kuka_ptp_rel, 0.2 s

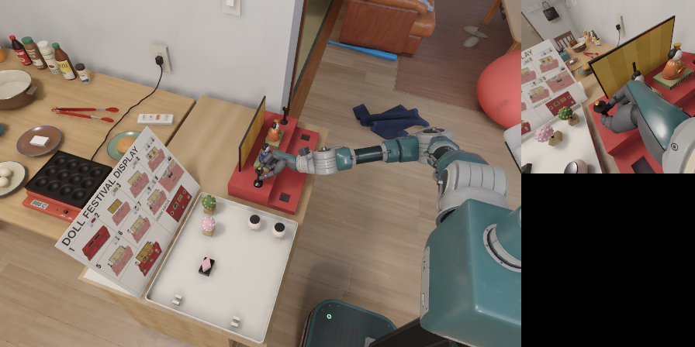R joints -9 59 -15 108 5 -26 123, 538 -302 123, 58 58 -57, 70 -71 -1, 0, tips 15 36 124, 16 57 125, 7 45 63, -10 42 56, -22 42 51. Torso joints 718. Base. Camera 379 319 1004, 15 -57 -81, -95 -31 5

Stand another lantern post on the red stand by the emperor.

PTP_REL {A1 0.09, A2 -0.39, A3 -0.14, A4 -0.50, A5 -0.19, A6 0.34, A7 -0.20}
GRIP(0.0)
